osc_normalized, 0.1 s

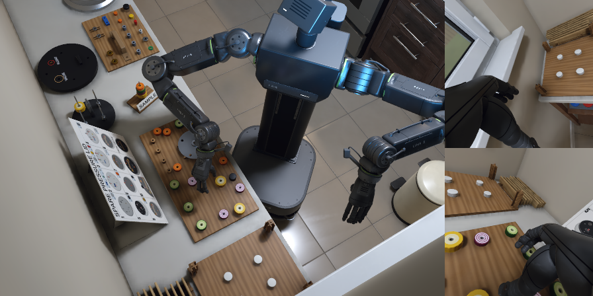R 474 -174 100, 4 27 -96, 99 -13 0, 57, tips 13 4 104, 20 74 106, 5 74 105, -8 34 55, -18 33 50. L 483 278 316, 0 0 -100, -100 0 0, 81, tips 13 10 103, 18 -89 104, 3 -90 105, -11 -90 102, -24 -88 86. Base. Camera 1041 46 1515, -45 -14 -88, -33 94 2

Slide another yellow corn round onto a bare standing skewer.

[0.032, 0.140, -0.028, -0.001, 0.004, 0.059, -0.42, 0.000, 0.000, 0.000, 0.000, 0.000, 0.000, 0.000, 0.000, 0.000, 0.000, 0.000, 0.000, 0.000, 0.000, 0.000, 0.000, 0.000, 0.000, 0.000, 0.000, 0.000, -1.00, 0.000, 0.000, 0.000, 0.000, 0.000, 0.000, 0.000, 0.000, 0.000, 0.000, 0.000, 0.000, 0.000, 0.000, 0.000, 0.000, 0.000, 0.000]
